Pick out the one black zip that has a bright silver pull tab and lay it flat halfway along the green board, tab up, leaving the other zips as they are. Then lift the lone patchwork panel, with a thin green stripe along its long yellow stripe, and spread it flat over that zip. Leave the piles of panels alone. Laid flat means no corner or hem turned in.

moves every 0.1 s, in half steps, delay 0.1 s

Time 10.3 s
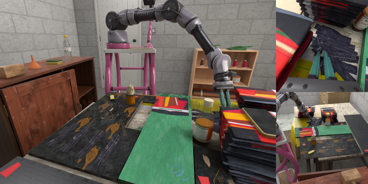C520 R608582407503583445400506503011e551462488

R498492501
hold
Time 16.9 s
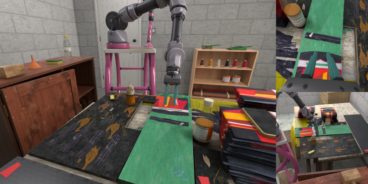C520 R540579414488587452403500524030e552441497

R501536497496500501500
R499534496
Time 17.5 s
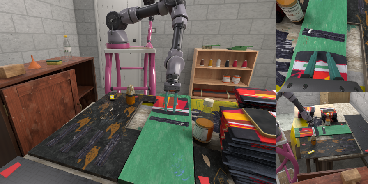C520 R541588414488586451403500524030e556453499

R499502503504500499500
hold
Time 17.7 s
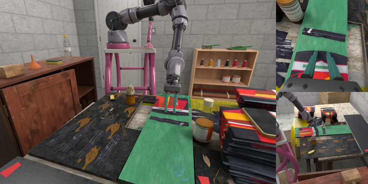C520 R541589414488586451403500524030e556453499

hold
R499502503502500499496
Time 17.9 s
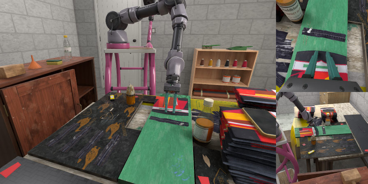C520 R541589414488587452403500524027e555452497

hold
R498502501500500500496
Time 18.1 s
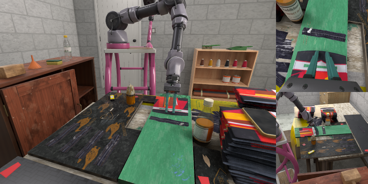C520 R541589414488587452403500524023e555452497

hold
R499502503500500500496
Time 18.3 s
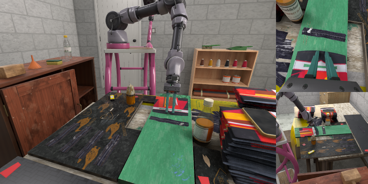C520 R541589414488587452403500524020e555452497

hold
R499502503500500500496
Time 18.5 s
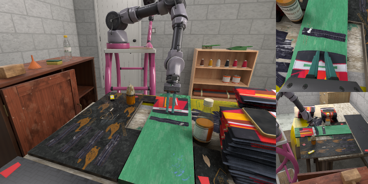C520 R541589414488587452403500524016e555452497

hold
R499500503500498500497
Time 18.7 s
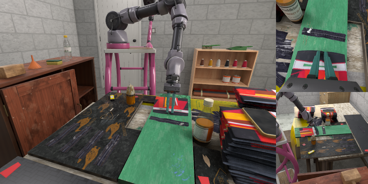C520 R541589414488587452403500524013e555452498

R500490504
R503472507502500499497
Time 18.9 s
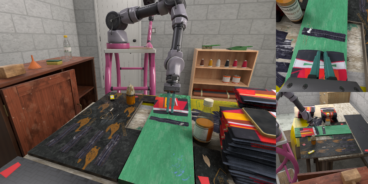C520 R541589414488587452403500524011e556452498

R505442513
R506416519500502500500
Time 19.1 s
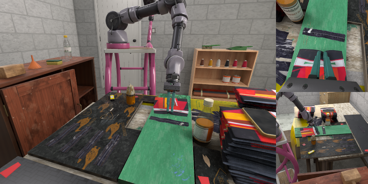C520 R541586414488587452403500524009e555450498

R508398525
R509392529502504499500
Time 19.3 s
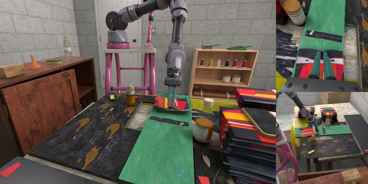C520 R542576417488587452403500524009e551435500

R512392534
R514394540503504501500
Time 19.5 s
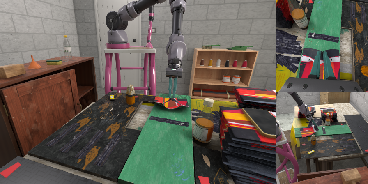C520 R543567419488587452403500525009e548428500

R518398549503506501500
R518400551
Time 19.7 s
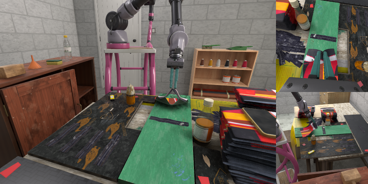C520 R545556423488588453403500526009e541416501

R521408552502506499500e452422536
R518416545e455434533
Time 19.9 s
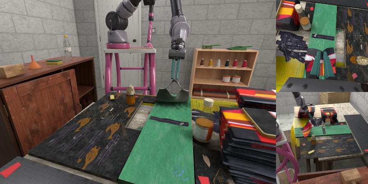C520 R547543430487588454404500528009e533402506

R516422539500504500500
R512426534501504502500
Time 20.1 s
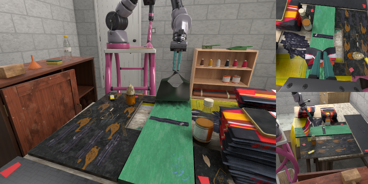C520 R549535434486588455405500530009e528396509

R509444529503504501500
R505462517
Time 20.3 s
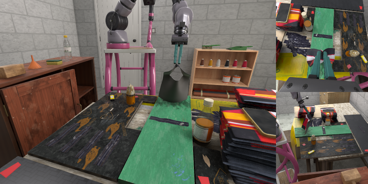C520 R550527437485588455405500531009e524392511

R504480509500502500500
hold
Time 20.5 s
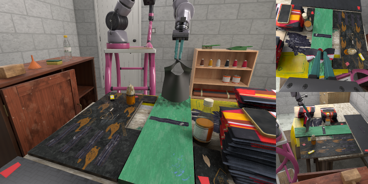C520 R551524439485588456405500532009e523390512

hold
hold
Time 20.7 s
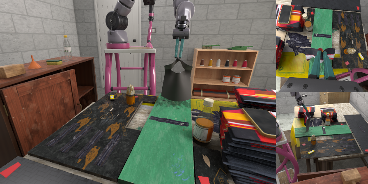C520 R551524439485588456405500533009e523390512

hold
R494508496
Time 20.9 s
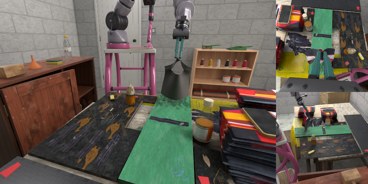C520 R551524439485588456405500533009e523390512

R490518487
R485534474498500501500
